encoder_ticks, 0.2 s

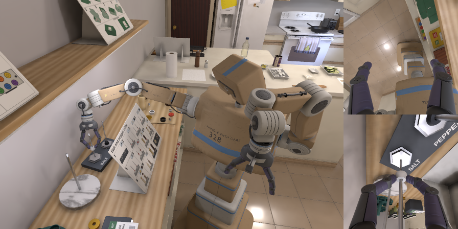R joints -46 127 -7 48 -13 70 -15, 422 -639 118, 25 26 -93, -71 71 1, 17, tips 0 -16 146, 0 17 146. L joints 159 -4 -141 73 -72 79 -124, 378 157 341, 0 0 -100, 0 -100 0, 126, tips 0 75 146, 0 -74 147. Torso joints 463. Base. Camera 890 187 902, -69 -45 -56, -55 83 1
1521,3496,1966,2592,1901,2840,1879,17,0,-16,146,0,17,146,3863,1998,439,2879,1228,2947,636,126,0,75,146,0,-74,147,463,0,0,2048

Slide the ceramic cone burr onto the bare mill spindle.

1465,3470,2002,2604,1925,2789,1881,2,0,-8,143,0,5,142,3863,1998,439,2880,1228,2947,636,126,0,75,146,0,-74,147,463,0,0,2048
